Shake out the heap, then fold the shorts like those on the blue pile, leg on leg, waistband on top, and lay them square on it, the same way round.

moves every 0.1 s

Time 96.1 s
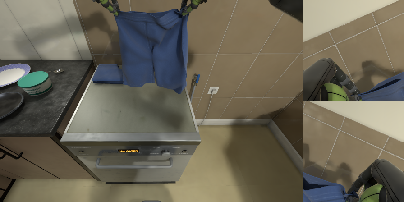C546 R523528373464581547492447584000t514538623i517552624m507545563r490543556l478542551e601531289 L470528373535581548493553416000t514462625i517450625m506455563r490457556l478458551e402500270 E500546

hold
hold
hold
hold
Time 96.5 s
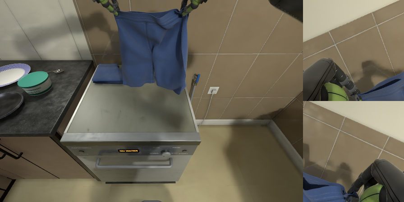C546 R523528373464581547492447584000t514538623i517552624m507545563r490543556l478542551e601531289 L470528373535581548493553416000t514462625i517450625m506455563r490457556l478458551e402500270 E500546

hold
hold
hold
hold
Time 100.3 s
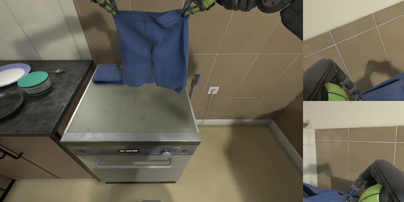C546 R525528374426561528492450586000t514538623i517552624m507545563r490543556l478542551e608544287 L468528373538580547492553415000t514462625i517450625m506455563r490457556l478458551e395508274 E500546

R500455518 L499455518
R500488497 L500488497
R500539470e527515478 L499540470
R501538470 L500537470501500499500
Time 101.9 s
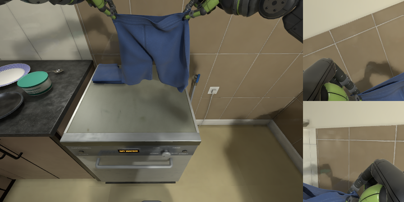C546 R525529371426561529492450586000t514538623i517552624m507545563r490543556l478542551e610545285 L468529371538579547493554416000t515462625i517450625m506455563r490457556l478458551e393511274 E500546

hold
L499500504
hold
hold
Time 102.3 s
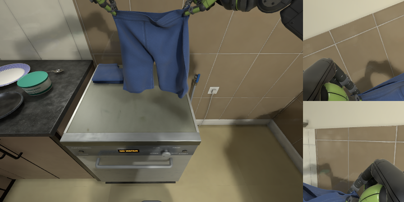C546 R525528373426561528492450586000t514538623i517552624m507545563r490543556l478542551e608544286 L468528373538580547493553416000t515462625i517450625m506455563r490457556l478458551e394510274 E500546

R500497497
hold
hold
hold
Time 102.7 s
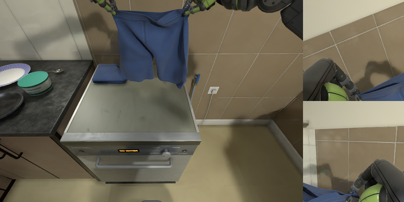C546 R525528374426561528492450586000t514538623i517552624m507545563r490543556l478542551e608544287 L468528373538580547493553416000t515462625i517450625m506455563r490457556l478458551e394510275 E500546

hold
hold
hold
hold
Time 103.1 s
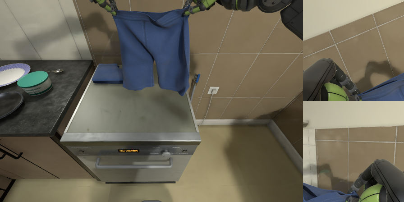C546 R525528374426561528492450586000t514538623i517552624m507545563r490543556l478542551e608544286 L468528373538580547493553416000t515462625i517450625m506455563r490457556l478458551e394510275 E500546

hold
hold
hold
hold
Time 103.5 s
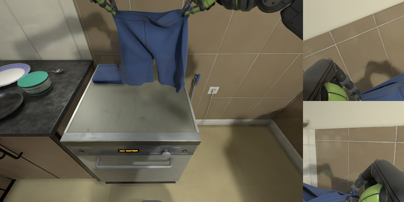C546 R525528374426561528492450586000t514538623i517552624m507545563r490543556l478542551e608544286 L468528373538580547493553416000t515462625i517450625m506455563r490457556l478458551e394510275 E500546

hold
hold
hold
hold
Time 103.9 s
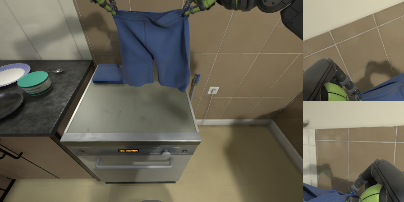C546 R525528374426561528492450586000t514538623i517552624m507545563r490543556l478542551e608544286 L468528373538580547493553416000t515462625i517450625m506455563r490457556l478458551e394510275 E500546

hold
hold
hold
hold
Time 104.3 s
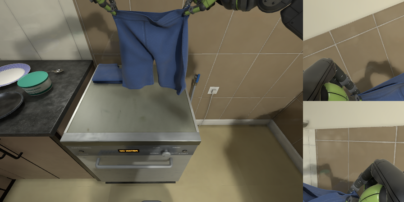C546 R525528374426561528492450586000t514538623i517552624m507545563r490543556l478542551e608544286 L468528373538580547493553416000t515462625i517450625m506455563r490457556l478458551e394510275 E500546

hold
hold
hold
hold
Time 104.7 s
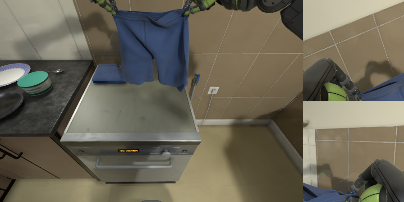C546 R525528374426561528492450586000t514538623i517552624m507545563r490543556l478542551e608544286 L468528373538580547493553416000t515462625i517450625m506455563r490457556l478458551e394510275 E500546

hold
hold
hold
hold
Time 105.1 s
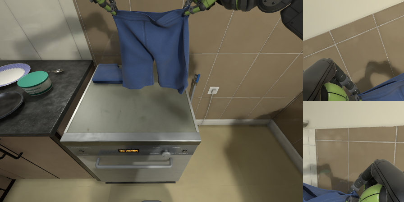C546 R525528374426561528492450586000t514538623i517552624m507545563r490543556l478542551e608544286 L468528373538580547493553416000t515462625i517450625m506455563r490457556l478458551e394510275 E500546

hold
hold
hold
hold
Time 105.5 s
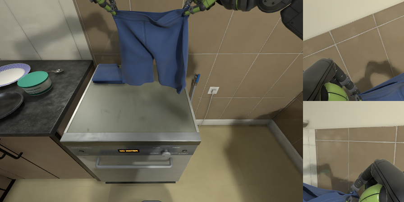C546 R525528374426561528492450586000t514538623i517552624m507545563r490543556l478542551e608544286 L468528373538580547493553416000t515462625i517450625m506455563r490457556l478458551e394510275 E500546

hold
hold
hold
hold
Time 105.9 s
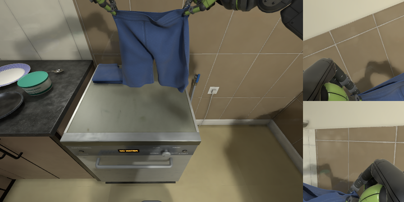C546 R525528374426561528492450586000t514538623i517552624m507545563r490543556l478542551e608544286 L468528373538580547493553416000t515462625i517450625m506455563r490457556l478458551e394510275 E500546

hold
hold
hold
hold
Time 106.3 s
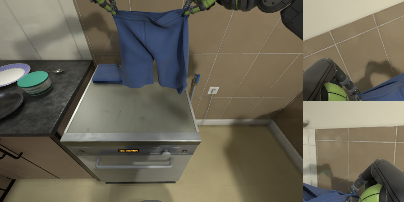C546 R525528374426561528492450586000t514538623i517552624m507545563r490543556l478542551e608544286 L468528373538580547493553416000t515462625i517450625m506455563r490457556l478458551e394510275 E500546

hold
hold
hold
hold
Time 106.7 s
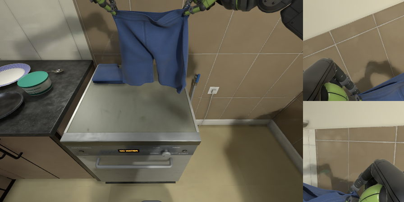C546 R525528374426561528492450586000t514538623i517552624m507545563r490543556l478542551e608544286 L468528373538580547493553416000t515462625i517450625m506455563r490457556l478458551e394510275 E500546

hold
hold
hold
hold
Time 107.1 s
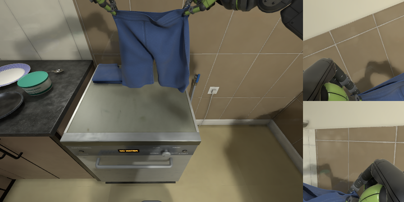C546 R525528374426561528492450586000t514538623i517552624m507545563r490543556l478542551e608544286 L468528373538580547493553416000t515462625i517450625m506455563r490457556l478458551e394510275 E500546

hold
hold
hold
hold
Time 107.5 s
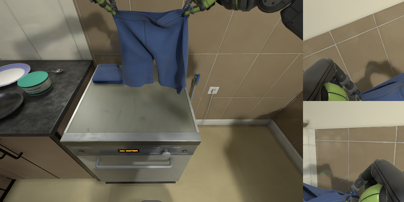C546 R525528374426561528492450586000t514538623i517552624m507545563r490543556l478542551e608544286 L468528373538580547493553416000t515462625i517450625m506455563r490457556l478458551e394510275 E500546

hold
hold
hold
hold
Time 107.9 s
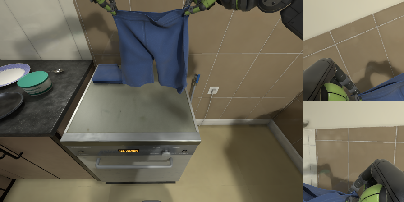C546 R525528374426561528492450586000t514538623i517552624m507545563r490543556l478542551e608544286 L468528373538580547493553416000t515462625i517450625m506455563r490457556l478458551e394510275 E500546

hold
hold
hold
hold
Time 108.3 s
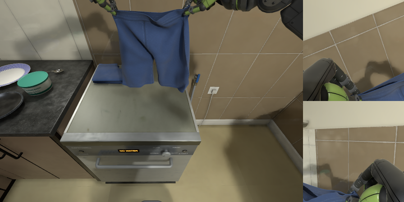C546 R525528374426561528492450586000t514538623i517552624m507545563r490543556l478542551e608544286 L468528373538580547493553416000t515462625i517450625m506455563r490457556l478458551e394510275 E500546

hold
hold
hold
hold
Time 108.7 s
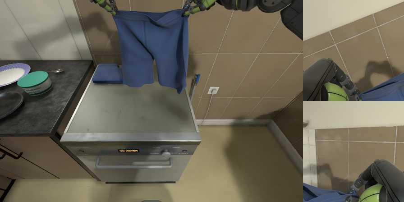C546 R525528374426561528492450586000t514538623i517552624m507545563r490543556l478542551e608544286 L468528373538580547493553416000t515462625i517450625m506455563r490457556l478458551e394510275 E500546

hold
hold
hold
hold
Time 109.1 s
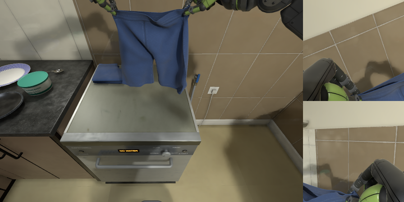C546 R525528374426561528492450586000t514538623i517552624m507545563r490543556l478542551e608544286 L468528373538580547493553416000t515462625i517450625m506455563r490457556l478458551e394510275 E500546

hold
hold
hold
Li508537476
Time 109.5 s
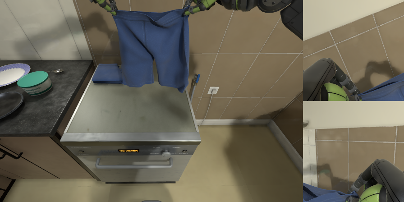C546 R525528374426561528492450586000t514538623i517552624m507545563r490543556l478542551e608544286 L468528373538580547493553416000t515462625i517450625m506455563r490457556l478458551e394510275 E500546

hold
hold
hold
hold
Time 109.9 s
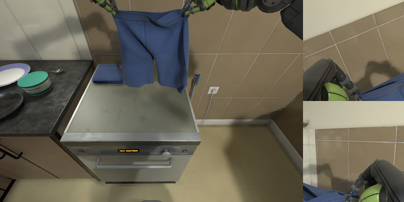C546 R525528374426561528492450586000t514538623i517552624m507545563r490543556l478542551e608544286 L468528373538580547493553416000t515462625i517450625m506455563r490457556l478458551e394510275 E500546

hold
hold
hold
hold
